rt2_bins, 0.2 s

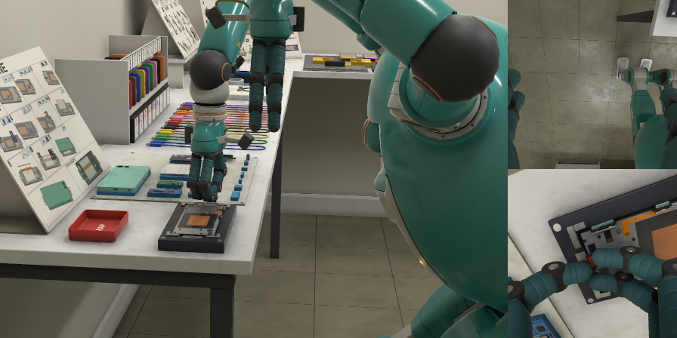R 449 17 795, 0 1 -100, 26 97 1, 0, tips 0 -10 130, 12 8 132, -12 4 130. L 321 382 1038, 0 0 -100, 0 -100 0, 126, tips 0 75 145, 12 -74 147, -12 -74 147. Base. Camera 250 1468 1251, 8 -96 -26, -100 -9 2

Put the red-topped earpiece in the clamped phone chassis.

0 128 128 128 128 128 128 255 128 128 128 128 128 128 128 128 128 128 128 128 128 128 128 0 128 128 128 128 128 128 128 128 128 128 128 128
